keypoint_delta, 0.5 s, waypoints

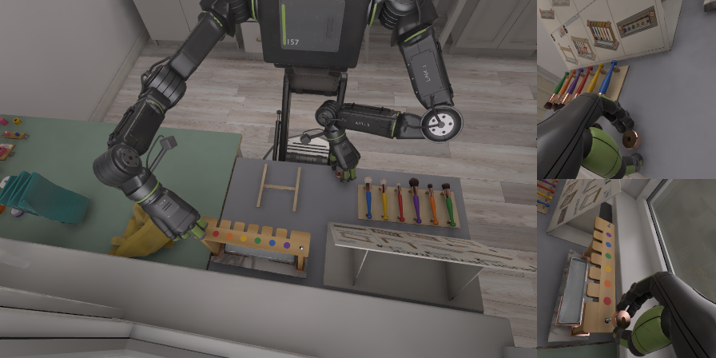R -229 626 232, -1 100 -1, 80 1 -59, 19, tips 15 29 124, 24 63 125, 6 62 125, -10 43 56, -22 42 51. L 172 855 492, 1 100 0, -55 0 83, 38, tips 15 -21 124, 24 -73 126, 6 -73 126, -10 -40 66, -22 -39 59. Base. Camera 871, -7 87 49, 100 8 0

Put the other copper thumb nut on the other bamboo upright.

R500500500512500491488500509t501513497i499492498m501496498r500500500l500500500 L500500500506501490493501511t500495500i500509500m500507500r500500500l500500500 B500500500
